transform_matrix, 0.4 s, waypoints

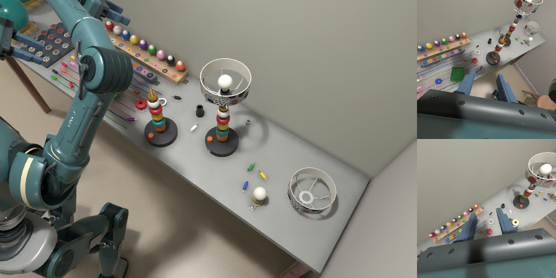R 499 -239 463, 49 -50 -71, -71 -71 1, 44. L 356 -30 403, 33 -63 -71, -89 -46 0, 47. Base. Camera -169 -676 1026, 51 14 -85, 26 -97 -1
right matrix: 0.509 -0.706 0.493 0.499 -0.497 -0.708 -0.501 -0.239 0.702 0.010 -0.712 0.463; gripper: 0.044
left matrix: 0.326 -0.887 0.327 0.356 -0.628 -0.462 -0.627 -0.030 0.707 -0.002 -0.707 0.403; gripper: 0.047
base: 0.000 0.000 0.000

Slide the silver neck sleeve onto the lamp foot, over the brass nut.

right matrix: 0.509 -0.706 0.493 0.500 -0.497 -0.708 -0.501 -0.239 0.703 0.010 -0.712 0.464
left matrix: 0.326 -0.887 0.327 0.356 -0.628 -0.461 -0.626 -0.030 0.706 -0.001 -0.708 0.403
base: 0.017 -0.001 -0.064
